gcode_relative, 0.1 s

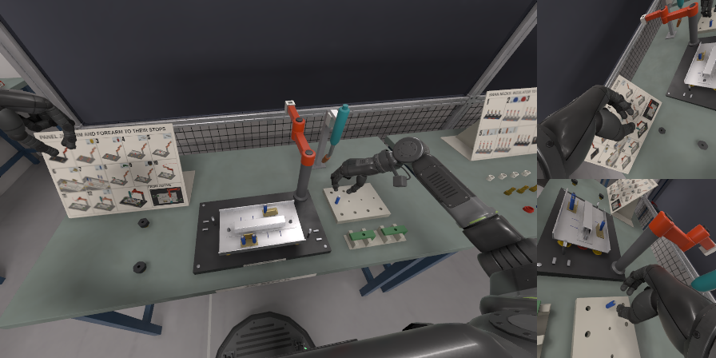R 457 -333 103, 3 9 -100, 51 85 9, 26, tips 15 27 124, 24 68 125, 6 67 125, -10 40 66, -21 39 59. L 452 359 371, 0 0 -100, -82 57 0, 12, tips 15 -33 125, 24 -60 126, 6 -61 125, -10 -40 66, -22 -39 60. Base. Head -9 47. Camera 71 -12 616, 67 -11 -73, -15 -99 0

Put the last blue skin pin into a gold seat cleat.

T1 G91 G1 X-0.1 Y0.0 Z-3.5 A0.0 B0.0 C0.0 S25.9
T1 M100 (thumb) 0.0 2.0 -0.5
T1 M100 (middle) 0.0 -1.1 -0.5
T2 G91 G1 X0.0 Y0.0 Z0.0 A0.0 B0.0 C0.0 S12.3
